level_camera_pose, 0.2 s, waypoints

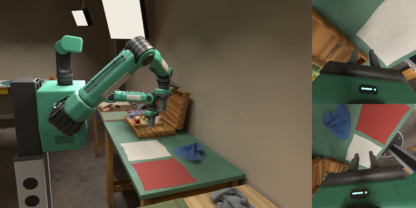R 51 339 1285, 0 100 -1, -56 -1 -83, 32. L -16 540 1552, -1 100 0, -55 -1 -84, 34. Base. Camera 648, 1 24 97, 100 -3 0
R513585571500600499444499417032 L496635638499600500445499416034 B500500500

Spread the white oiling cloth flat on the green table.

R515596574499600500434500425032 L497637638499600500434499425034
